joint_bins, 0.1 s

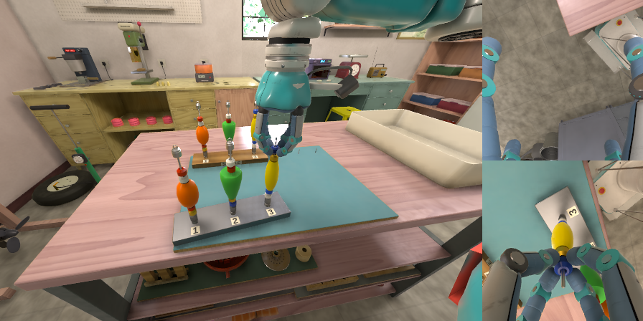R joints 57 63 -60 129 80 -92 -15, 341 -238 192, -1 0 -100, -2 100 0, 14, tips 0 -13 123, 14 0 123, 0 14 123, -13 0 123. L joints 89 60 -59 91 -78 107 -37, 476 258 403, 0 0 -100, 0 -100 0, 126, tips 0 73 123, 73 0 123, 0 -73 123, -73 0 123. Torso joints 589. Base. Head -32 34. Camera 151 -46 341, 70 -43 -57, -52 -85 0

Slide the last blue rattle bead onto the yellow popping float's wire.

131 130 131 130 131 127 127 37 128 127 128 129 128 128 128 129 128 127 128 128 128 128 128 128 128 128 128 255 128 128 128 128 128 128 128 128 128 128 128 128 128 128 128 128 128 128
